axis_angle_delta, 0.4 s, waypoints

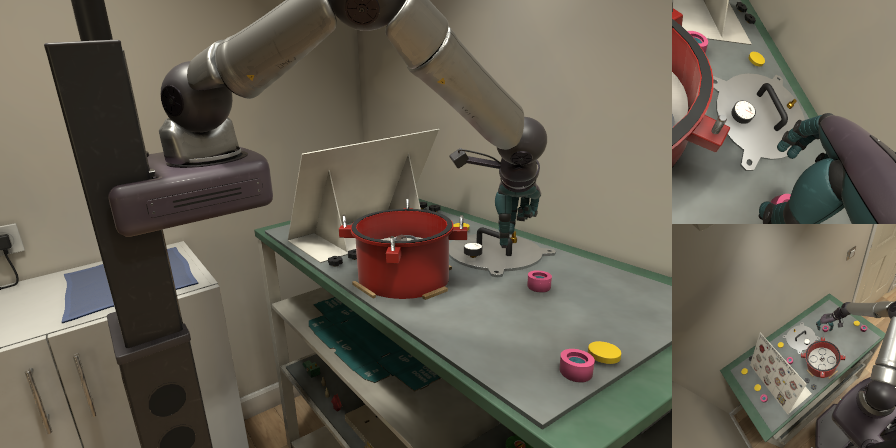R 565 -228 121, -2 4 -100, 79 61 1, 58, tips 15 10 125, 23 83 126, 6 84 126, -10 41 65, -21 40 59. Base. Camera -138 -818 471, 45 83 -33, 86 -50 -8

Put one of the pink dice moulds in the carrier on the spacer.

position: 4.1 -5.5 -5.0; rotation: -0.18 -0.10 0.98 10.5; gripper: 5.8; thumb: 0.0 0.0 0.0; index: 0.0 -0.1 0.0; middle: 0.0 -0.1 0.0; ring: 0.0 -0.1 0.1; little: 0.0 0.0 0.1
base: 0.0 -0.1 0.0
